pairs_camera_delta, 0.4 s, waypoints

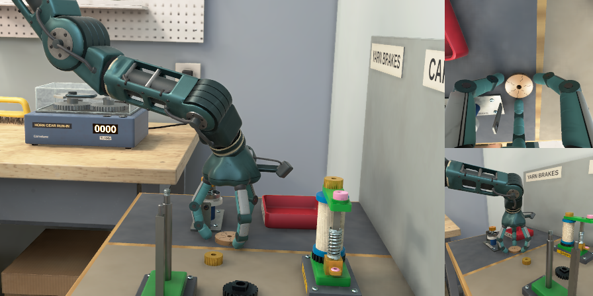R 12 148 1023, -3 98 20, -62 14 -78, 60, tips 0 -39 152, 33 19 153, -33 19 153. Camera 365, 3 -98 -20

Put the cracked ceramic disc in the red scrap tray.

position x=+0 y=+2 z=+0 rotation rx=+0.0 ry=+0.0 rz=+0.0 grip=-5 thumb thumb_x=+0 thumb_y=+4 thumb_z=+0 index index_x=-3 index_y=-2 index_z=+0 middle middle_x=+3 middle_y=-2 middle_z=+0
